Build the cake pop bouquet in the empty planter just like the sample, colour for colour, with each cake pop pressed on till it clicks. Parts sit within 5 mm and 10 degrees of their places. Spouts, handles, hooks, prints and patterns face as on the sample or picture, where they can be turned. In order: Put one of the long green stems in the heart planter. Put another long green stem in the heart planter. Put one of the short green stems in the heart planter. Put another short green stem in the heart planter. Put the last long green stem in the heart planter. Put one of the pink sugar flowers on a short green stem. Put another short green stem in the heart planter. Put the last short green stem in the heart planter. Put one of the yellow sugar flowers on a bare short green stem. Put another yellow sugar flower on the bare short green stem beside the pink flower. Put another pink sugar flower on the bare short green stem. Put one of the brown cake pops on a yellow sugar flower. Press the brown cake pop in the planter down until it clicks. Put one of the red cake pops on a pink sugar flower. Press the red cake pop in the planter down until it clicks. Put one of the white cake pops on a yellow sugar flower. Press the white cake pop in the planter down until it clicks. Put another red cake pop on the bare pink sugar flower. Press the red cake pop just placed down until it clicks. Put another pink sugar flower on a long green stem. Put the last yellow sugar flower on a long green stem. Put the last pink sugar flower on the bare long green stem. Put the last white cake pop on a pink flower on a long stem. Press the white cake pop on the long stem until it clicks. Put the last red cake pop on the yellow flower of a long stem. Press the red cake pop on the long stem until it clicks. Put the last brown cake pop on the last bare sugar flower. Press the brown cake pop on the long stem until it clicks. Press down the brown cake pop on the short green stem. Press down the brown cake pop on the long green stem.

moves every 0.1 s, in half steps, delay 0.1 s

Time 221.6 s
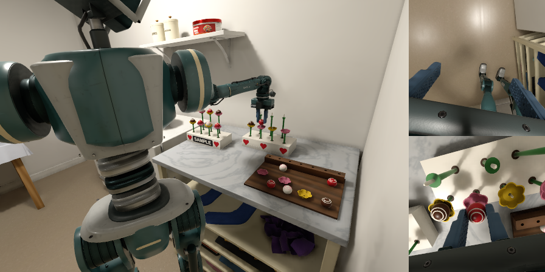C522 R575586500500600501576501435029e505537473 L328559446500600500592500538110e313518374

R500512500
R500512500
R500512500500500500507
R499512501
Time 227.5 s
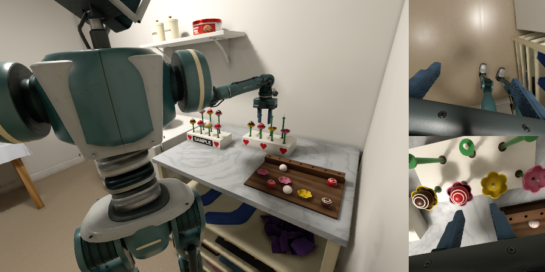C522 R577585489500600500579500439041e504541472 L327559446500600500592500538110e313518374

R512548391500488500500
R512548391499488499500
R512548391497488500500
R514548393499488501500
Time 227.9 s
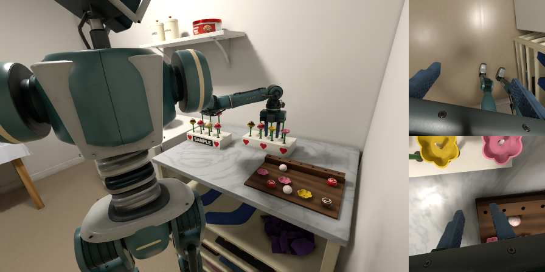C522 R579595465500600500585500447041e505550468 L328559446500600500592500538110e313518374

R514546396500488500500
R512540408500490500500
R507532427500492500500
R504522449500494500500
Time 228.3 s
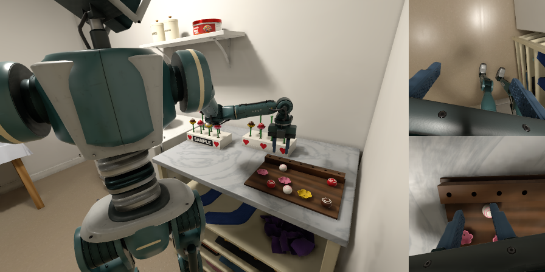C522 R582605443500600500589500454041e510559462 L328559446500600500592500538110e313518374

R504514469499496499500
R503506486
R500502497
hold
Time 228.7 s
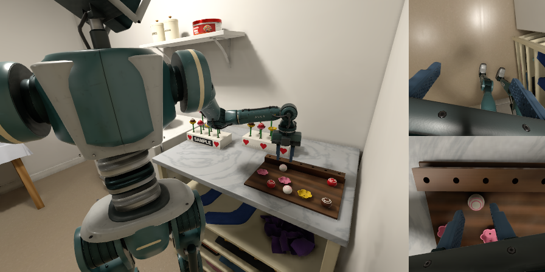C522 R583609435501600500590499457041e512562459 L327559446500600500592500538110e313518374

hold
R499510501
R499524501
R500538500500500503500
R500544500500500503497
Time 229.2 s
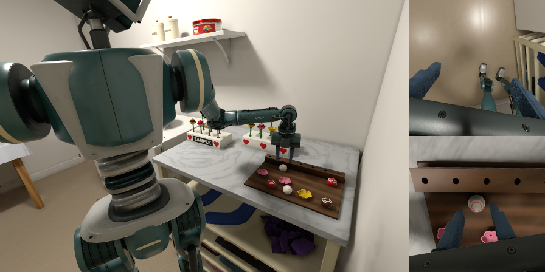C522 R583611435501600500590499457041e511562458 L327559446500600500592500538110e313518374

R500536500500500500500e497504497
R500524500501500499497
R500512500
R499504499500500500497
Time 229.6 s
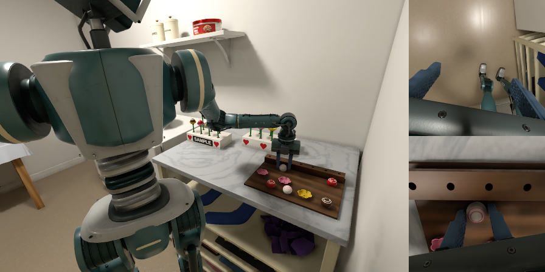C522 R583619435500600500590500457035e511564457 L327559446500600500592500538110e313518374

hold
R500500500499500499497
hold
R500500500500500500500
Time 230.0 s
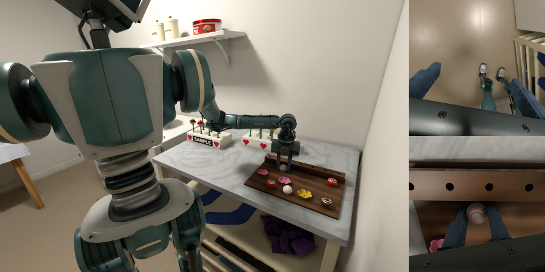C522 R583619435500600500590500457031e511564457 L327559446500600500592500538110e313518374

R500498500500500500497
R500488500
R500474503
R501452507500500500497
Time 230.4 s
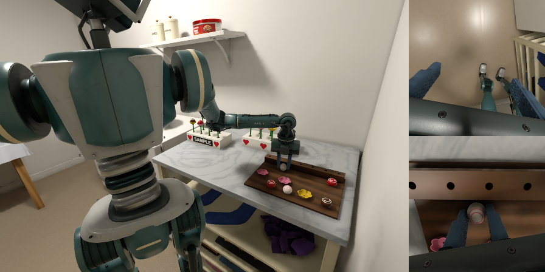C522 R583618435500600500590500457029e511564457 L328559446500600500592500538110e313518374

R503432514501502501500
R506426544501508501500
R511428578500512500500
R512438599499512501497
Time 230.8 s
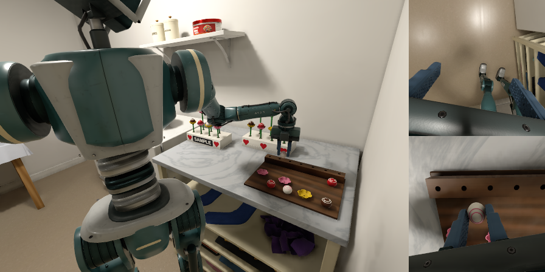C522 R584603442500600500589500454027e512559461 L328559446500600500592500538110e313518374

R513444606499514501500
R514446608500516500500
R514448608501516499500
R514452608501514499500
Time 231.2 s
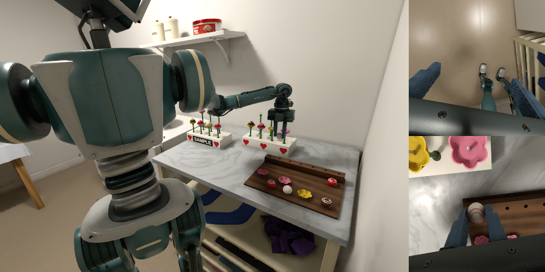C522 R587590465500600499583500444026e513549467 L328559446500600500592500538110e313518374

R514458608500514500500
R512472596500512500500
R511486581501508499500
R507494557
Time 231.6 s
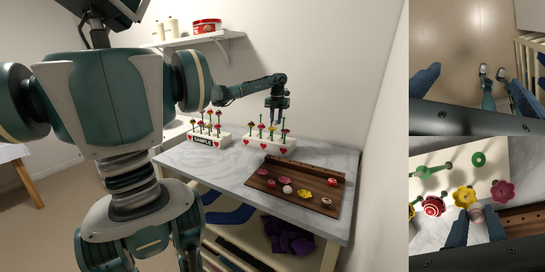C522 R590582487500600499577499437026e517539470 L328559446500600500592500538110e313518374

R503500535503502500500
R502502517
hold
hold
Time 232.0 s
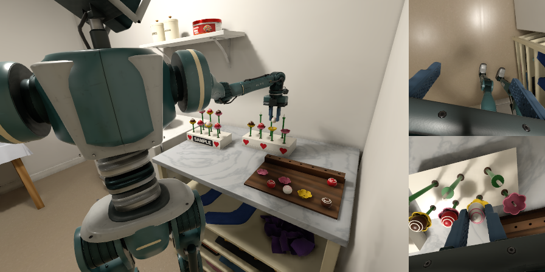C522 R590582494500600500576500435026e520536470 L328559446500600500592500538110e313518374

R500500500500500500500
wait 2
R499502496
R496504493
R493506493
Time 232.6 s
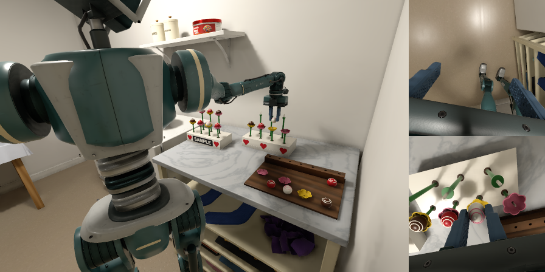C522 R590582494500600500576500435026e520536470 L327559446500600500592500538110e313518374

R492508491
R493506493
R493506493
R493506493
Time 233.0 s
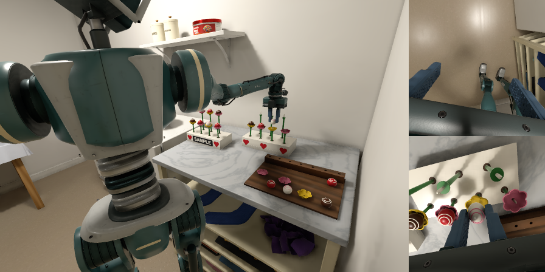C522 R589584492500600500576500435026e517538470 L327559446500600500592500538110e313518374

R493506493e490498504
R496508496
R499508499
R500510500500500500507
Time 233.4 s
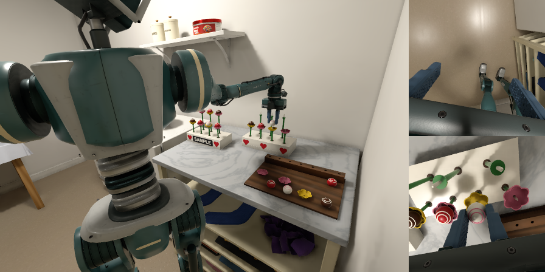C522 R587585491500600500576500435029e516538471 L327559446500600500592500538110e313518374

R500512500
R500512500500500500507
R500510497
R502508496
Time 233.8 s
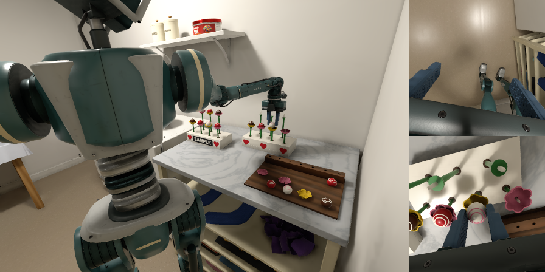C522 R587588491500600500576500435030e515539470 L328559446500600500592500538110e313518374

R500506494500500500507
R502506493
R500508494
R500510497
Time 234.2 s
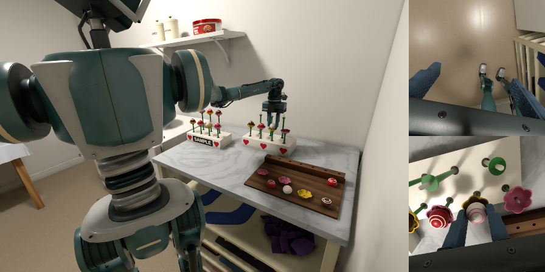C522 R588589490500600500576500435031e515540470 L327559446500600500592500538110e313518374

R500510500
R500506500
R500500500
hold
